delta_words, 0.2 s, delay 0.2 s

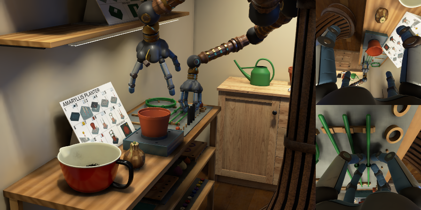R 187 739 2356, -8 97 -23, 39 -18 -90, 28, tips 0 -24 179, 24 0 179, 0 24 179, -24 0 179. L -9 375 1612, 8 92 39, -82 28 -50, 195, tips 0 110 179, 110 0 179, 0 -110 179, -110 0 179. Base. Camera 775, 0 29 96, 100 0 0

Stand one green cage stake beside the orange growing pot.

R down 6 tipaway 0 close 13t500508500i493500500m500493500r508500500 L right 0 tipaway 0t500499501i500500500m500500500r500500500 B500500500
